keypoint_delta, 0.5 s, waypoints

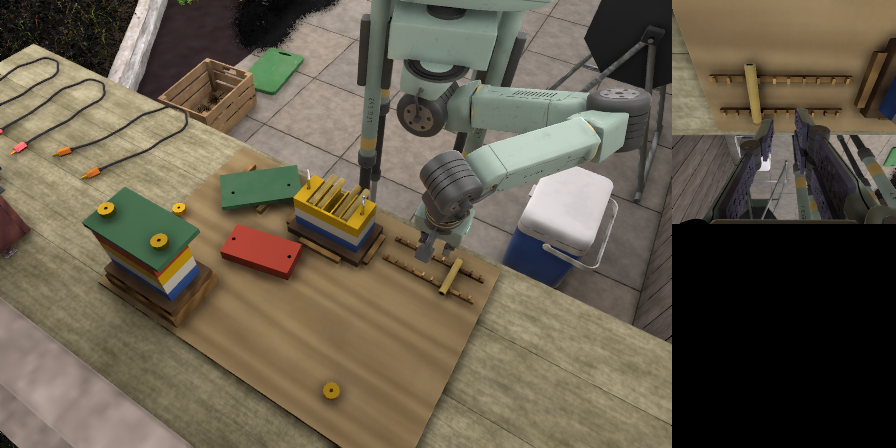R 195 727 505, 13 96 23, -85 -1 53, 23. Base. Camera 824, 0 80 61, 100 0 0

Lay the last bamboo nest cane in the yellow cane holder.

R527529462511494514511494514 B500500500
